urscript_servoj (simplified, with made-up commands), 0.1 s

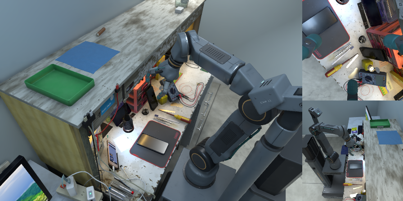R joints 24 -19 105 -15 88 7, 355 -84 1118, 38 2 -93, 49 -85 18, 94, tips 0 -55 147, 47 28 146, -48 28 147. Torso joints 347. Camera 93 568 1689, 30 -67 -68, -89 -45 4
servoj([0.4189, -0.3249, 1.8353, -0.2691, 1.5306, 0.1241])
rq_move(86)
set_thumb([0.000, -0.055, 0.147])
set_index([0.047, 0.028, 0.146])
set_middle([-0.048, 0.028, 0.147])
set_torso([0.347])

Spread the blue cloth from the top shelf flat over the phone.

servoj([0.4179, -0.3223, 1.8239, -0.2742, 1.5417, 0.1227])
set_middle([-0.048, 0.027, 0.147])
set_torso([0.371])
